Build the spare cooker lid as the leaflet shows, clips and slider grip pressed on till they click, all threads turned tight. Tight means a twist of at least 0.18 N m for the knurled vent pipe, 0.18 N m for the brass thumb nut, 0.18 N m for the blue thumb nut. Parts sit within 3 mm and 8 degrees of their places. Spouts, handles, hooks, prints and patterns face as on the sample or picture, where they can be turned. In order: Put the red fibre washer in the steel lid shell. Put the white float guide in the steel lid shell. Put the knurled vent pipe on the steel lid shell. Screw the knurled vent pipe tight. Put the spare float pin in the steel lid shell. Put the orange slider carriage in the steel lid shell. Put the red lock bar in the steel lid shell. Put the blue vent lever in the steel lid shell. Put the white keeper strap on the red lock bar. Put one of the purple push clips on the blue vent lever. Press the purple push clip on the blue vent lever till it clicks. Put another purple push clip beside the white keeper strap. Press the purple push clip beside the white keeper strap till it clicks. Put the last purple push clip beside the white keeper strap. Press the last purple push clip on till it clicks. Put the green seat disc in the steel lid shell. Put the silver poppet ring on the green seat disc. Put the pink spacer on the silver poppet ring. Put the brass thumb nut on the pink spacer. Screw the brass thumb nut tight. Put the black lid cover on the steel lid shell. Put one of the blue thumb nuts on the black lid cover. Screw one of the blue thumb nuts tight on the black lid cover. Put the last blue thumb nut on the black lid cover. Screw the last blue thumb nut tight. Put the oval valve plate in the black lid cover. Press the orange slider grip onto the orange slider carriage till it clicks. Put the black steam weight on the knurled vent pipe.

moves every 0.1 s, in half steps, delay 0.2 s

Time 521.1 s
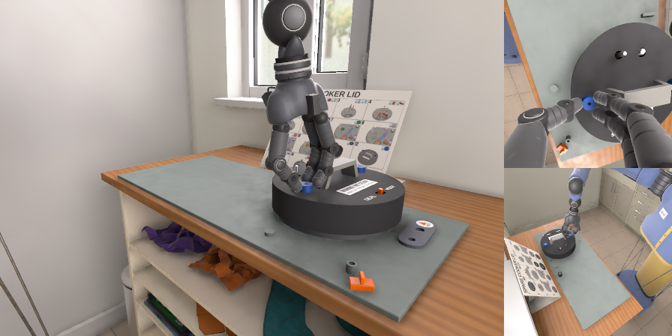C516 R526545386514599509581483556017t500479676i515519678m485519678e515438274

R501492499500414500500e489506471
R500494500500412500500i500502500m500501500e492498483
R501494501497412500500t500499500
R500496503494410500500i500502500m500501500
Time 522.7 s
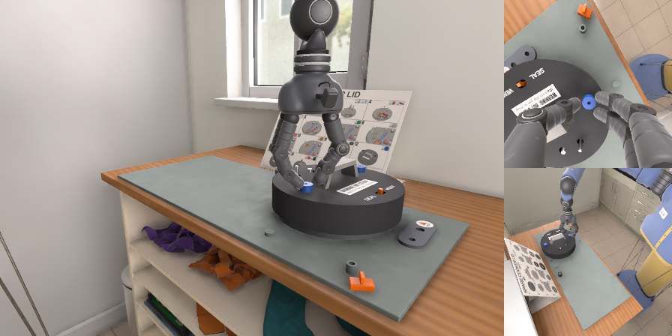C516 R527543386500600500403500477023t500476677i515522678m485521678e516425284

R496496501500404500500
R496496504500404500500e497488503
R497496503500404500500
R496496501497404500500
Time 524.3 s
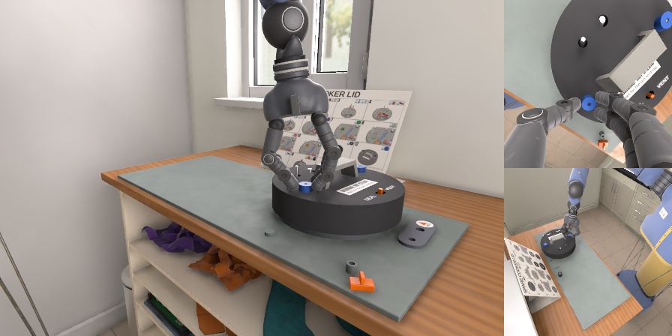C516 R526545386515599498598485489022t500477677i515522678m485521678e513409293

R497498500500502500500t500502500i500498500m500497500
R497498500501520501500t500505500i500495500m500494500
R499498501500542503500
R500498503503568506500t500505500i500495500m500494500
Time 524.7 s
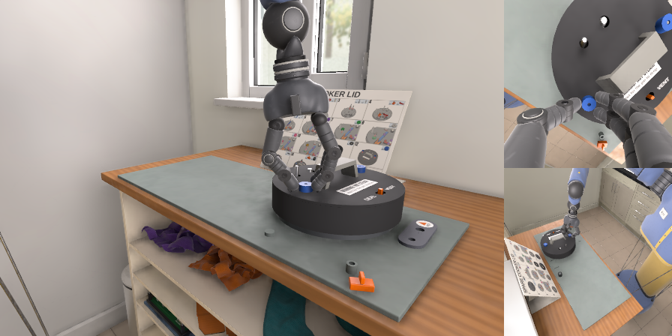C516 R526545386514599498598486487021t500478677i515521678m485520678e513410292

R501498504504592507500t500499500i500501500m500494500e508518509
R501498504507602507500t500504499i500498499m500497499
R503498503507602507500t500508497i500495498m500496498
R500498500508602506500t500512495i500493497m500493496e505532470
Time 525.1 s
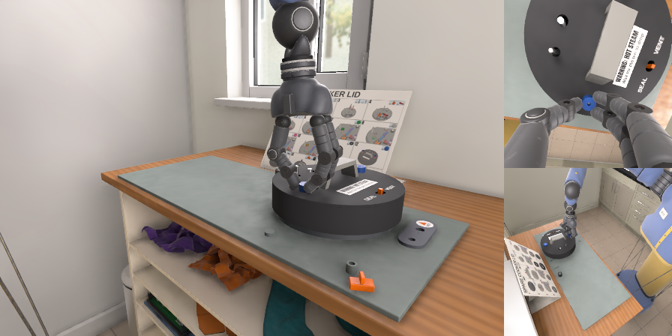C516 R526545387507600494577491436016t500479677i515518678m485516679e514412294

R500496500510602505500
R500496500510600502500t500511496i500494498m500493497e500528465
R499496499507598499500
R499496499504596499500
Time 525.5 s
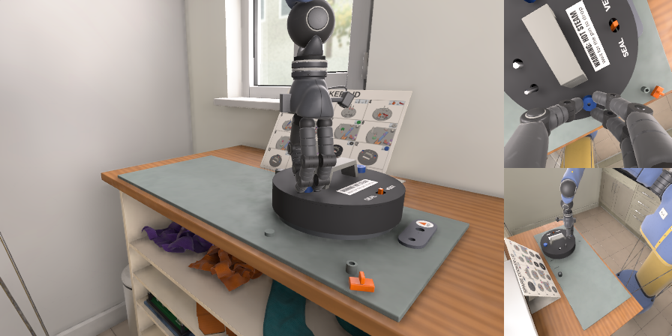C516 R527545387500600498511498401013t500481677i515516677m485515678e515418290

R499496501501596499500t500511496e503520486
R497496500500594500500
R497496500500594500500e503516494
R499496499500596500500
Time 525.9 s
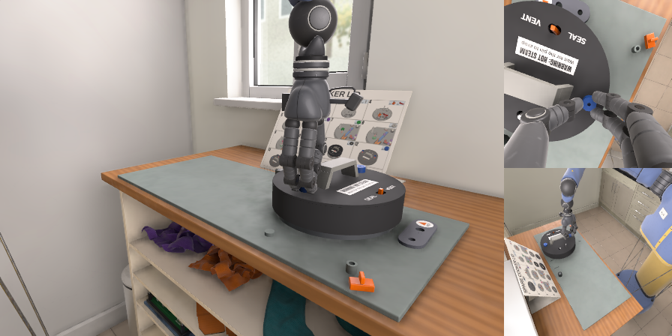C516 R527545387500600500443501418013t500480677i515516677m485515678e515423285

R499496499500596500500e503518494
R497496497501596501500
R496496498500598503500e502516490
R497496500500600506500
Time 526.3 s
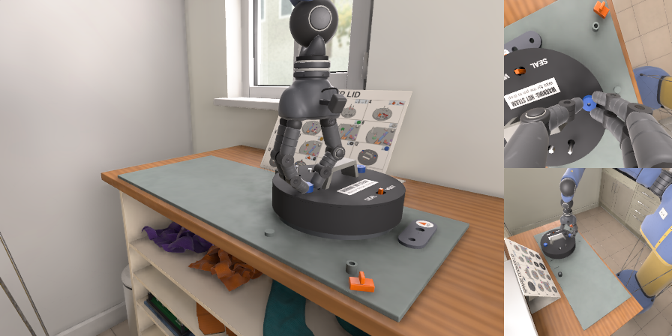C516 R527545386500600500403500476013t500480677i515516677m485515678e516426284

R497496500501600507500
R497496497505600509500e497530470
R497498497507600507500
R496498498507598507500e491528453
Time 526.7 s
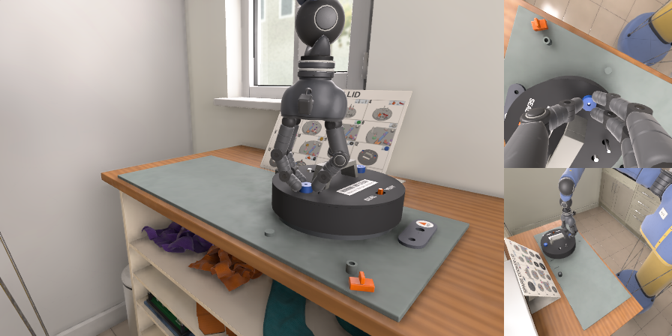C516 R527545386496600502413496548013t500480677i515516677m485515678e516430282

R494496497508596506500
R494496500510596505500e487526452
R493498501510594502500
R493498501507590499500
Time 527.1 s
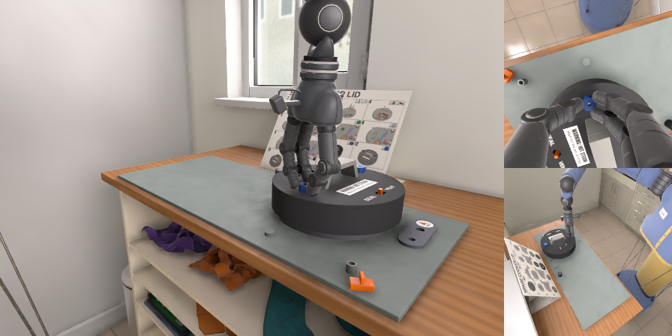C516 R527545385496599511468488594013t500481677i515517678m485516678e514435273

R493496501506588500500e495514483
R494498503503586500500
R494498503503586500500e504502513
R494498506501586499500
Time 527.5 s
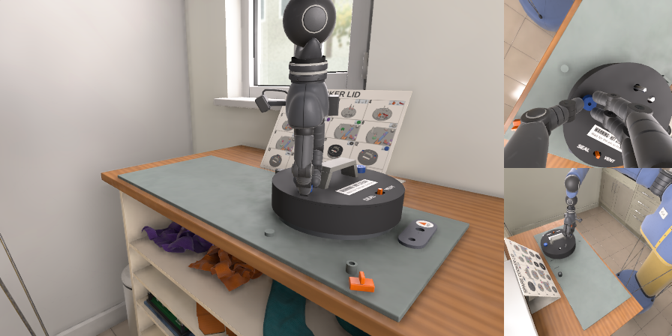C516 R526545385505599515534484593012t500482676i515517678m485516678e513439268

R494498506501584499500
R494498506500584500500e512498530
R496498504500564500500e509496527
hold
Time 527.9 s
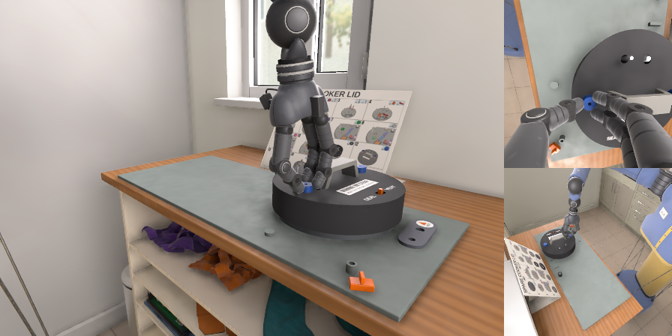C516 R526545386514599509582484555012t500482676i515517678m485516678e515438273

R497496500501506499500
hold
Rt500509497i500492498
R499498501500496500500t500504499i500496499m500496499
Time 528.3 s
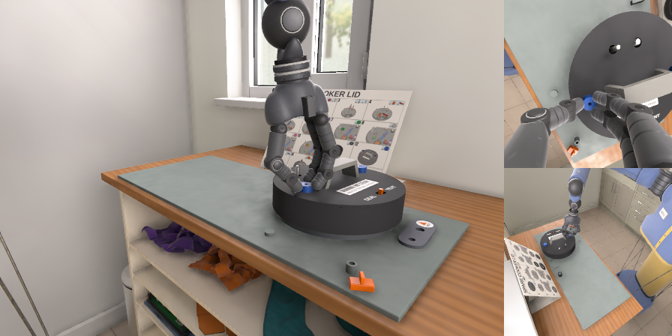C516 R526545386515599506592484537012t500482676i515517678m485516678e516437276

R497498503500488500500t500499500i500500499m500501500e496490496
R499496501500476500500t500498500i500502500m500502500e492472491
R497492500499462499500t500497500i500503500m500503500
R499492499500444500500t500497500i500503500m500503500e488496470
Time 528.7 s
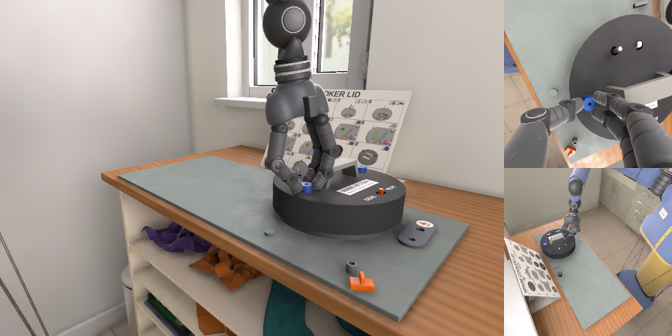C516 R526545386514599507589484542014t500481676i515518678m485517678e516436276

R500492500500426500500m500503500e487504463
R501490499500416500500t500499500e488506467
R499492499500414500500e489502471
R501494499500414500500m500502500
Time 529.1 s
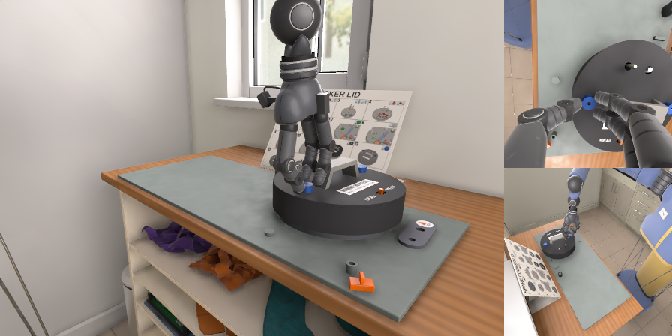C516 R526544386510599513561484578021t500478676i515521678m485520678e513433272

R501494501497412500500t500499500
R501494501494410500500m500501500e504490516
R501496504493410498500
R501496504492408497500
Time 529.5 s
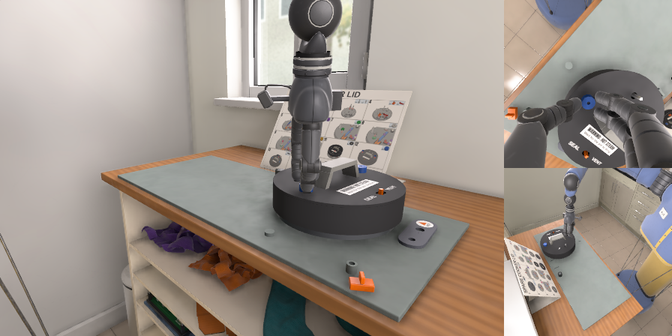C516 R527543386500599515500485599022t500477676i515521678m485522678e512433269

R500498503490406495500e510476546
R498498504490404493500
R497496503492402491500e507474543
R497496503495402491500
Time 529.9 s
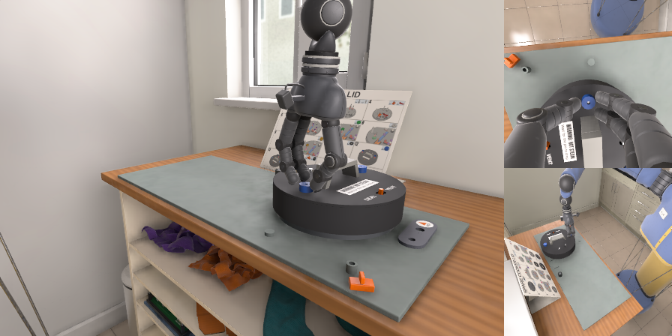C516 R527544386495600507436491576023t500477676i515521678m485522678e514428277

R496496504496400490500e501474527
R496498504497398491500
R496496504499400493500e498482513
R497496503500404497500
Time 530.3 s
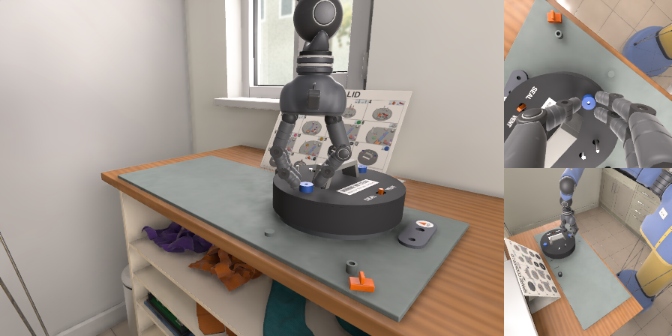C516 R527543386499600501401499513023t500477676i515521678m485522678e515422284

R499496501499408499500e498490504
R497498500500410500500
R496496501500412500500
R496498501500410500500
